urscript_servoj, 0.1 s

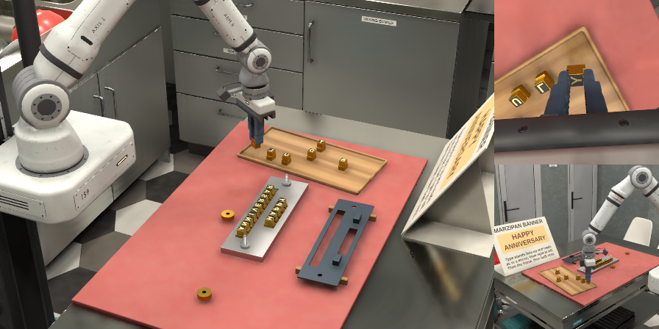R joints -46 38 110 -1 32 -9, 410 365 934, 1 0 -100, -83 56 -1, 15. Torso joints 587. Base. Camera 1153 -1273 1982, -36 77 -53, 91 41 -2
servoj([-0.8102, 0.6605, 1.9181, -0.0162, 0.5588, -0.1506])
rq_move(220)
set_torso([0.587])
set_base([0.000, 0.000, 0.0000])

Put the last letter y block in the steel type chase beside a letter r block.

servoj([-0.7832, 0.6151, 1.9232, -0.0139, 0.5987, -0.2234])
rq_move(232)
